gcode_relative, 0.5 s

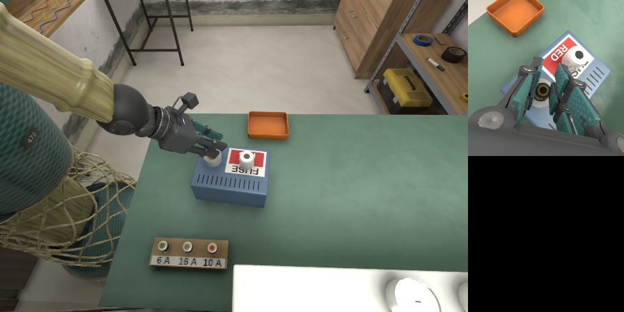R 695 -12 163, 59 27 -76, 42 -91 0, 20. Camera 773 -338 599, -5 56 -83, 100 5 -3

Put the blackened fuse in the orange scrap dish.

G91 G1 X1.0 Y2.0 Z36.1 A0.0 B0.0 C0.0 S0.0
